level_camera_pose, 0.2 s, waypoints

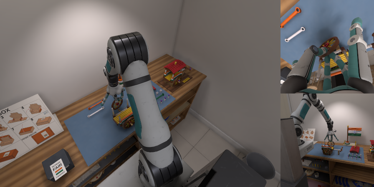R -165 732 609, -1 100 1, 73 1 -68, 9, tips 0 -12 146, 96 -31 143, 7 10 146, -7 11 145, -100 -32 140. Base. Camera 887, 0 74 67, 100 0 0
R459683402499600501573501432009t500500500i500500500m500500500r500500500l500500500 B500500500

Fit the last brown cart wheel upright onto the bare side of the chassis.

R457689400499600500564501423000t500513492i504499497m497489494r503491495
